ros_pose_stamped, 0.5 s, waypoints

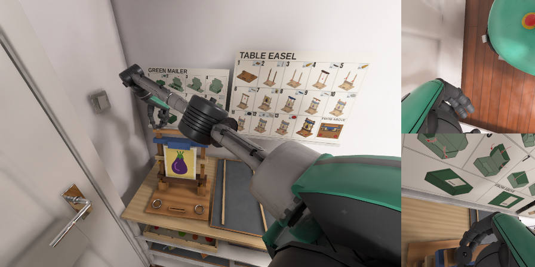R 629 -214 1160, -15 19 -97, 18 -96 -21, 22, tips 13 27 125, 24 64 126, 6 64 125, -10 43 56, -22 42 51. L 4 360 482, -68 16 -72, -73 -9 67, 25, tips 15 -27 124, 21 -67 126, 4 -66 125, -12 -68 122, -27 -70 109. Base. Head -36 31. Camera 83 -52 1452, 68 -50 -53, -59 -81 1
right_pose: {position: {x: 0.6285, y: -0.2143, z: 1.1603}, orientation: {x: -0.988, y: -0.097, z: 0.067, w: 0.102}}
right_gripper: {position: 0.0215}
right_thumb: {thumb_x: 0.0129, thumb_y: 0.0270, thumb_z: 0.1248}
right_index: {index_x: 0.0241, index_y: 0.0635, index_z: 0.1261}
right_middle: {middle_x: 0.0062, middle_y: 0.0636, middle_z: 0.1250}
right_ring: {ring_x: -0.0102, ring_y: 0.0427, ring_z: 0.0560}
right_little: {little_x: -0.0220, little_y: 0.0418, little_z: 0.0511}
left_pose: {position: {x: 0.0040, y: 0.3603, z: 0.4818}, orientation: {x: 0.664, y: -0.646, z: -0.323, w: 0.192}}
left_gripper: {position: 0.0250}
left_thumb: {thumb_x: 0.0152, thumb_y: -0.0267, thumb_z: 0.1243}
left_index: {index_x: 0.0209, index_y: -0.0668, index_z: 0.1257}
left_middle: {middle_x: 0.0042, middle_y: -0.0665, middle_z: 0.1249}
left_ring: {ring_x: -0.0124, ring_y: -0.0676, ring_z: 0.1217}
left_little: {little_x: -0.0274, little_y: -0.0696, little_z: 0.1090}
base: {forward: 0.0000, left: 0.0000, turn_left: 0.000}
head: {pan: -0.627, tilt: 0.542}

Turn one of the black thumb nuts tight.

right_pose: {position: {x: 0.6285, y: -0.2142, z: 1.1619}, orientation: {x: -0.987, y: -0.098, z: 0.068, w: 0.104}}
right_gripper: {position: 0.0239}
right_thumb: {thumb_x: 0.0130, thumb_y: 0.0260, thumb_z: 0.1248}
right_index: {index_x: 0.0242, index_y: 0.0645, index_z: 0.1261}
right_middle: {middle_x: 0.0062, middle_y: 0.0645, middle_z: 0.1249}
right_ring: {ring_x: -0.0103, ring_y: 0.0429, ring_z: 0.0557}
right_little: {little_x: -0.0214, little_y: 0.0413, little_z: 0.0513}
left_pose: {position: {x: 0.0040, y: 0.3601, z: 0.4822}, orientation: {x: 0.664, y: -0.646, z: -0.324, w: 0.192}}
left_gripper: {position: 0.0252}
left_thumb: {thumb_x: 0.0154, thumb_y: -0.0264, thumb_z: 0.1243}
left_index: {index_x: 0.0209, index_y: -0.0667, index_z: 0.1249}
left_middle: {middle_x: 0.0041, middle_y: -0.0658, middle_z: 0.1249}
left_little: {little_x: -0.0273, little_y: -0.0702, little_z: 0.1092}
head: {pan: -0.625, tilt: 0.542}
